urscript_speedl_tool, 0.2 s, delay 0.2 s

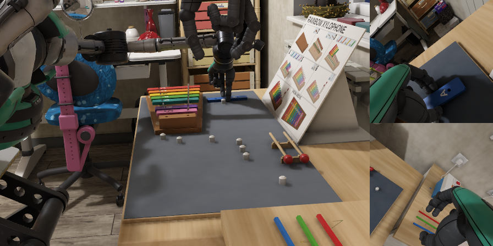R 40 104 680, 0 100 0, 100 0 5, 36, tips 15 21 124, 24 73 125, 6 72 125, -10 40 66, -21 39 60. L 115 379 1500, 0 100 0, 7 0 -100, 30, tips 15 -25 124, 24 -70 125, 6 -70 125, -10 -40 66, -22 -39 60. Camera 403, -2 29 96, 100 5 0

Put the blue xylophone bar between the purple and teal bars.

speedl(in_tool([0.000, 0.000, 0.000, 0.00, 0.00, 0.00]), a=5) # right
rq_move(159) # right
set_thumb([0.000, 0.000, 0.000]) # right
set_index([0.000, 0.000, 0.000]) # right
set_middle([0.000, 0.000, 0.000]) # right
set_ring([0.000, 0.000, 0.000]) # right
set_little([0.000, 0.000, 0.000]) # right
speedl(in_tool([0.003, 0.003, 0.002, -0.01, 0.01, 0.00]), a=5) # left
rq_move(228) # left
set_thumb([0.004, -0.052, -0.015]) # left
set_index([-0.005, 0.026, -0.005]) # left
set_middle([0.000, 0.029, -0.010]) # left
set_ring([0.000, 0.000, -0.015]) # left
set_little([0.004, 0.000, -0.015]) # left
